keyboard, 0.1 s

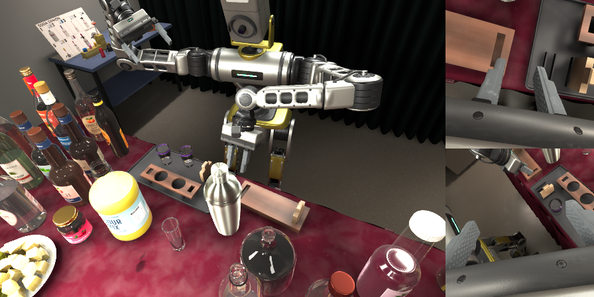R -249 330 823, 59 58 -56, -77 20 -60, 110. L -13 601 562, -22 90 -37, -86 1 52, 36. Base. Camera 694, -6 68 73, 100 9 0

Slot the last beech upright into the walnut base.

L> a20 f2 w13
